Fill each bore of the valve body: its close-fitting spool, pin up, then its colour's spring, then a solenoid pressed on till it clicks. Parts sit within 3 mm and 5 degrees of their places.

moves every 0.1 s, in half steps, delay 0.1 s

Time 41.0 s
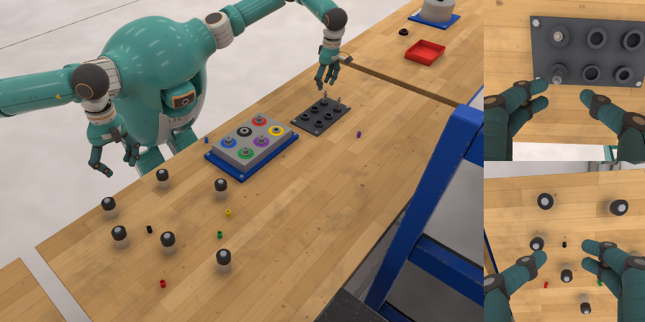C544 R421659409500600500569500573040t500471646i512528646m488528646e351621422 L572686539500600500431500428036t500527645i512474647m488474647e542627608

hold
hold
L494518503t500496500i500505500m500505500
L493538507t500495500
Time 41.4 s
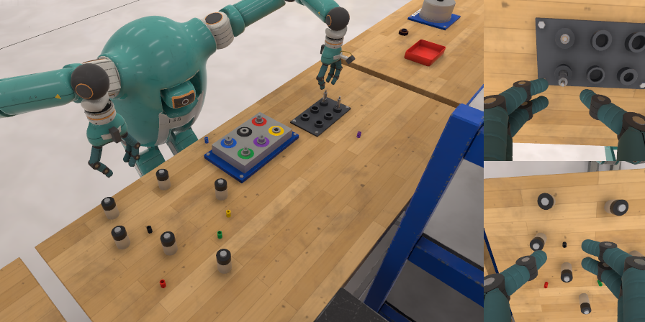C544 R421659409500600500569500573040t500471646i512528646m488528646e351621422 L573686540500600500431500427036t500527645i512474647m488474647e542627608

L496546507i500505500m500505500
L498542504t500495500i500505500m500505500
L499530501t500499500i500502500m500502500
L500518500t500495499i500505499m500505499
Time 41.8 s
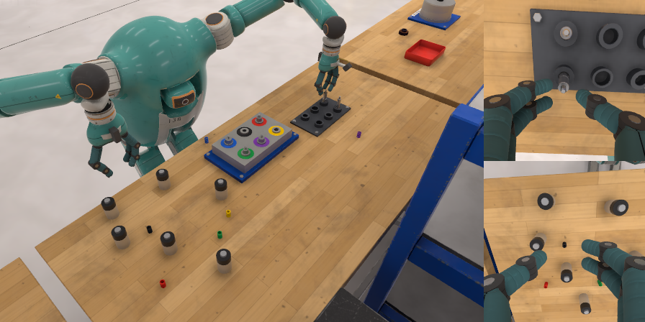C544 R421659409500600500569500573040t500471646i512528646m488528646e351621422 L572694541500600500431500427025t500521645i512479647m488480647e542628609

L501508499t500499500i500502500m500502500
Lt500494498i500505498m500505498
L500500500t500499500i500501500m500501500
Lt500501501i500500501m500499501
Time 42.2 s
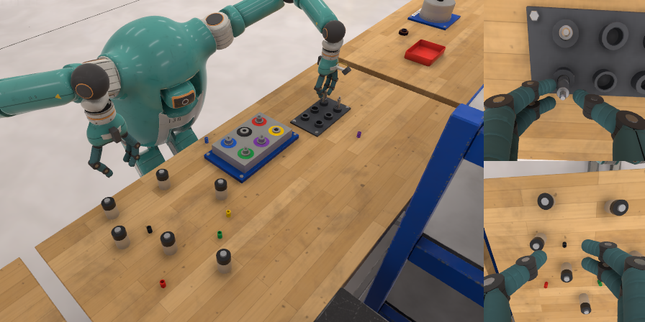C544 R421659409500600500569500573040t500471646i512528646m488528646e351621422 L572697541500600500431500427015t500517644i512484646m488484646e542628609

Lt500499501i500502501m500502501
Lt500497500i500504500m500504500
Lt500496500i500505500m500505500
Lt500496500i500504500m500504500
Lt500499500i500502500m500501500
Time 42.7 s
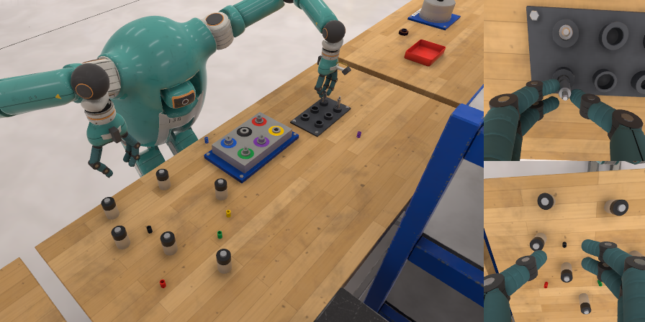C544 R421659409500600500569500573040t500471646i512528646m488528646e351621422 L572697541500600500431500427010t500514645i512487647m488487647e542628609

Lt500496498i500504498m500503498
Lt500493497i500507497m500505498
Lt500492497i500507497m500505498
Li500508497m500505498
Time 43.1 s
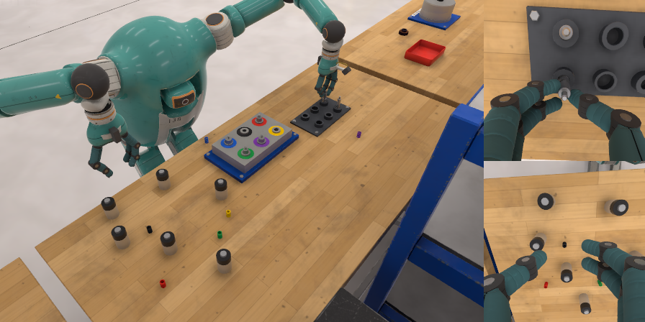C544 R421659409500600500569500573040t500471646i512528646m488528646e351621422 L572697541500600500431500427005t500512644i512488646m488491645e542628609

Lm500503499
L500496500i500509497
L500482500m500501500
L496468496t500494498
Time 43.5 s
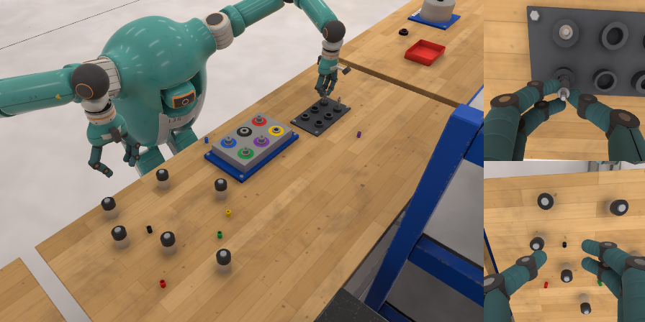C544 R421659409500600500569500573040t500471646i512528646m488528646e351621422 L572696541500600500431500427003t500511644i512487647m488495644e542628609

L473468471
L446474441e515490467
L432480427t500494497i500511496m500501500
L428478422
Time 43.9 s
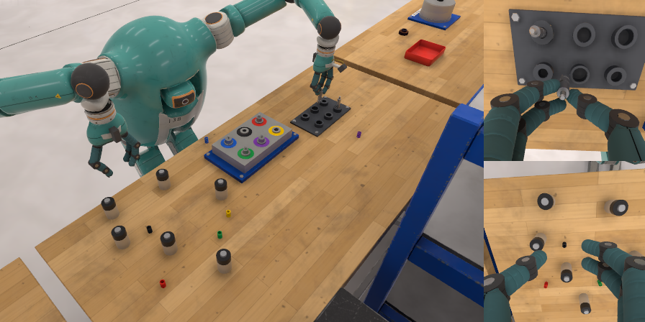C544 R421659409500600500569500573040t500471646i512528646m488528646e351621422 L564690533500600500431500427002t500511644i512487647m488495644e543627606

L429480424
L429480424500500500500
L426480424e518484426
L428478422
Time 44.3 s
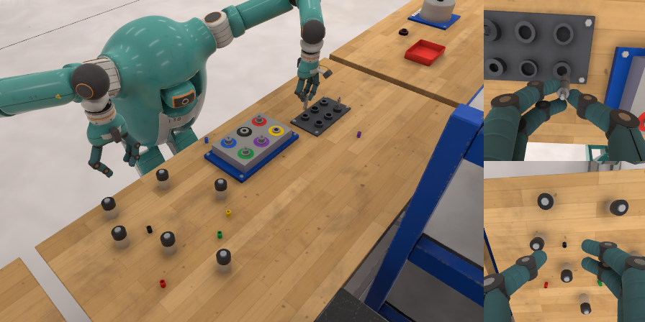C544 R421659409500600500569500573040t500471646i512528646m488528646e351621422 L548686516500600500431500427002t500511644i512487647m488496644e548626593

L428478422
L428480422500500500500
L429484427
L433488431e495482415
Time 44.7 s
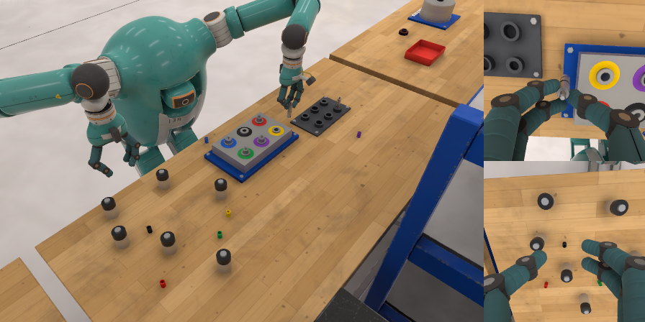C544 R421659409500600500569500573040t500471646i512528646m488528646e351621422 L532681500500600501431501427002t500511644i512487647m488496644e551622575

L448496444
L466506463
L484508482
hold
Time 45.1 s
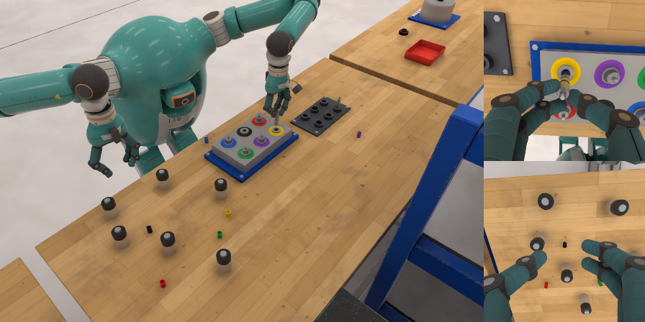C544 R421659409500600500569500573040t500471646i512528646m488528646e351621422 L522681490500600501431501427002t500511644i512488647m488496644e550620560

hold
hold
L500510500502500496500
L503520500505500490500
